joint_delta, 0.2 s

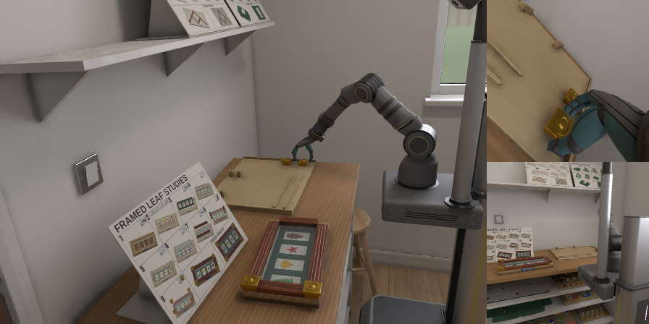R joints 9 40 -31 97 76 36 -88, 526 -226 38, -1 0 -100, 100 -2 -1, 54, tips 13 6 104, 17 73 106, 3 73 106. Torso joints 558. Base. Camera 192 1463 702, 33 -87 -36, -94 -32 -7

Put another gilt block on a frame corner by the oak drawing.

R503505506501509496490501t500500500m500500500 B500500500
